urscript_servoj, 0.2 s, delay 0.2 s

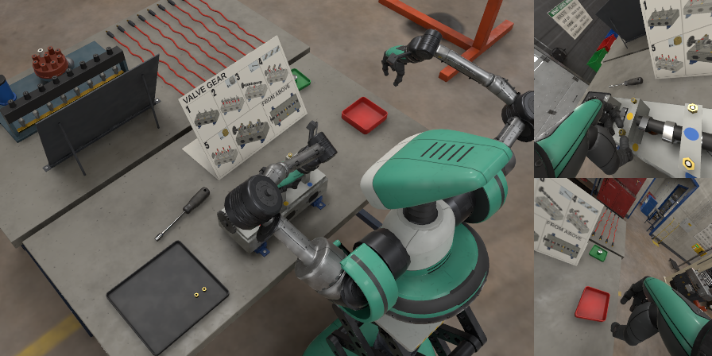R joints 122 87 -87 114 -102 86 -140, 472 -401 251, -1 0 -100, 97 -26 -1, 22, tips 15 21 124, 16 72 125, 6 44 74, -10 40 66, -21 39 60. L joints 141 23 -120 120 95 -90 135, 426 92 153, -1 0 -100, -64 -77 0, 7, tips 17 -31 106, 18 -63 108, 6 -44 66, -9 -42 58, -22 -41 53. Torso joints 227. Base. Camera -257 697 1404, 47 -38 -80, -65 -76 -2
servoj([2.1229, 1.5134, -1.5235, 1.9858, -1.7883, 1.4939, -2.4392]) # right
rq_move(196) # right
set_thumb([0.015, 0.021, 0.124]) # right
set_index([0.016, 0.072, 0.125]) # right
set_middle([0.006, 0.044, 0.074]) # right
set_ring([-0.010, 0.040, 0.066]) # right
set_little([-0.021, 0.039, 0.060]) # right
servoj([2.4696, 0.4093, -2.0914, 2.0912, 1.6501, -1.5780, 2.3498]) # left
rq_move(237) # left
set_thumb([0.017, -0.031, 0.106]) # left
set_index([0.018, -0.063, 0.108]) # left
set_middle([0.006, -0.044, 0.066]) # left
set_ring([-0.009, -0.042, 0.058]) # left
set_little([-0.022, -0.041, 0.053]) # left
set_torso([0.227])
set_base([0.000, 0.000, 0.0000])

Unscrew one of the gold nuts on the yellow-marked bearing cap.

servoj([2.1215, 1.5124, -1.5249, 1.9858, -1.7901, 1.4926, -2.4382]) # right
set_index([0.016, 0.073, 0.125]) # right
servoj([2.4822, 0.7901, -2.1211, 2.3258, 1.3152, -1.1564, 1.5351]) # left
rq_move(236) # left
set_thumb([0.017, -0.032, 0.106]) # left
set_index([0.017, -0.062, 0.108]) # left
set_middle([0.006, -0.043, 0.073]) # left
set_ring([-0.010, -0.041, 0.065]) # left
set_little([-0.021, -0.040, 0.058]) # left
set_base([0.000, 0.000, 0.0003])
